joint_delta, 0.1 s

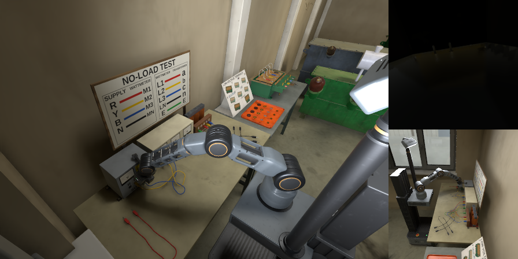R joints -30 58 68 -17 37 43, 626 293 63, 36 1 -93, 0 -100 -1, 11. Torso joints 509. Base. Camera 67 616 872, 47 -63 -62, -79 -61 2

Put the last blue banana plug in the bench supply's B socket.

R497491517479489526511 B500500499
